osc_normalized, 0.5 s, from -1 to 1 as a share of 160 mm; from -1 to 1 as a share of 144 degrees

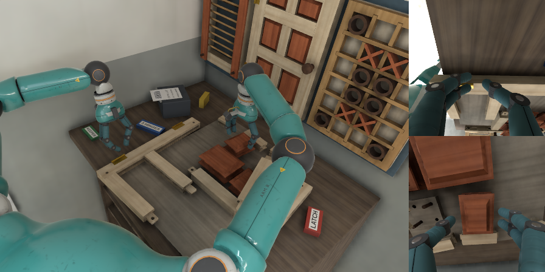R 649 -213 75, 0 -1 -100, 64 77 0, 76, tips 0 -47 145, 12 46 147, -12 46 146. L 511 156 62, -18 -28 -94, 84 -54 0, 18, tips 0 18 146, 12 -17 147, -12 -17 147. Base. Camera -155 -243 742, 75 14 -65, 24 -97 6

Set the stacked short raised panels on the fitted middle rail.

[0.010, -0.006, -0.190, 0.000, 0.000, 0.000, -0.22, 0.000, 0.000, 0.000, 0.000, 0.000, 0.000, 0.000, 0.000, 0.000, 0.000, 0.000, 0.000, 0.000, 0.000, 0.000, 0.71, 0.000, 0.000, 0.000, 0.000, 0.000, 0.000, 0.000, 0.000, 0.000, 0.000, 0.000, 0.000]
